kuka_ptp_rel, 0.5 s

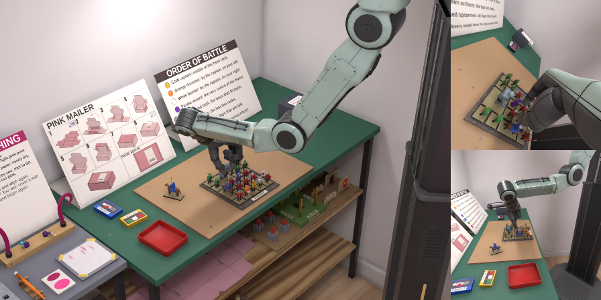R joints 23 22 64 -37 -108 101, 456 -290 103, -18 7 -98, -67 -74 7, 9, tips 19 36 148, 21 76 150, 8 53 80, -14 50 72. Torso joints 830. Base. Camera 287 1518 1370, 8 -83 -55, -100 -9 -1

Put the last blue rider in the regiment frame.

PTP_REL {A1 -9.45, A2 0.91, A3 -0.50, A4 -2.65, A5 13.31, A6 6.36}
GRIP(8.3)
SET_thumb({thumb_x -0.2, thumb_y 0.0, thumb_z 1.0})
SET_index({index_x 0.2, index_y 1.0, index_z 0.0})
SET_middle({middle_x -0.9, middle_y 0.8, middle_z 6.0})
SET_ring({ring_x 0.1, ring_y -0.8, ring_z 3.8})
